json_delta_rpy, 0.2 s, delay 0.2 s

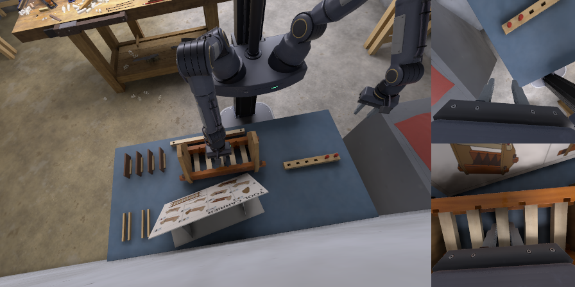R 457 -261 25, 17 0 -98, 0 -100 0, 25. L 421 358 191, 0 0 -100, -58 -82 0, 38. Base. Camera 794 -240 947, -43 -3 -90, 15 98 -10

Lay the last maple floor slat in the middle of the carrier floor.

{"right": {"grip": 0.34}}
